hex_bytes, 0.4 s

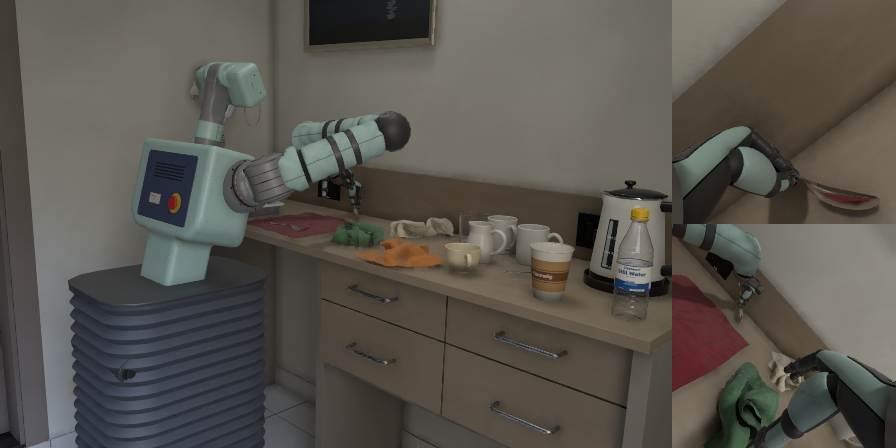R 7 267 1807, 12 99 12, 71 -17 68, 81, tips 13 -10 103, 18 89 104, 3 90 105. L 80 380 2195, 16 99 -3, -66 8 -75, 0, tips 11 -37 103, 17 -38 104, 4 -42 105. Base. Camera 1259, 0 20 98, 100 -2 0

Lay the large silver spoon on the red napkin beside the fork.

8008008008008008000008008008008008008008008008008038327C28228157C9FFF7F084081D80B7E280E7FD7EA80E800800800
